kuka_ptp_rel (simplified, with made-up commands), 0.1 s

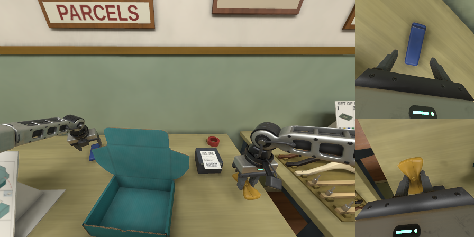R joints 101 26 -112 95 -81 72 39, 455 -95 130, 0 0 -100, -44 90 0, 30. L joints 88 79 -110 64 -97 51 -140, 437 675 86, 27 31 -91, 75 -66 0, 84. Torso joints 403. Base. Camera 126 32 526, 83 32 -46, 36 -93 0

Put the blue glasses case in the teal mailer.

R: PTP_REL {A1 0.44, A2 -1.08, A3 0.51, A4 4.10, A5 -0.91, A6 -0.14, A7 0.71}
R: GRIP(28.1)
L: PTP_REL {A1 -2.89, A2 -1.74, A3 -0.09, A4 -2.90, A5 2.56, A6 -2.97, A7 -1.76}
L: GRIP(73.0)
